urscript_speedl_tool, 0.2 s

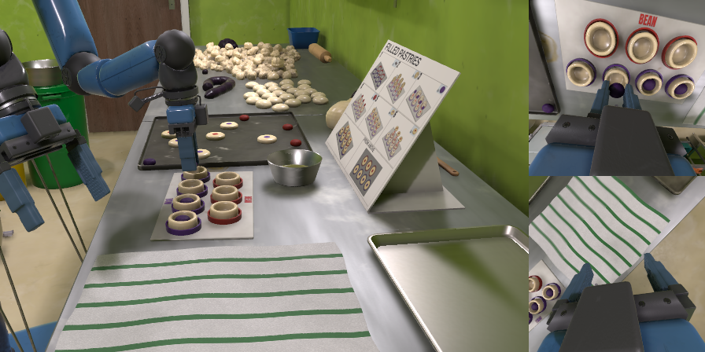R -253 285 635, 48 82 -30, -53 0 -85, 94. L -155 382 1047, 7 100 -1, -1 -1 -100, 28. Base. Camera 456, -1 37 93, 100 1 0

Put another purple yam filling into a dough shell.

speedl(in_tool([0.000, 0.000, 0.000, 0.00, 0.00, 0.00]), a=5) # right
rq_move(0) # right
speedl(in_tool([-0.005, -0.004, 0.050, 0.00, 0.04, 0.00]), a=5) # left
rq_move(184) # left
set_base([0.000, 0.000, 0.00])
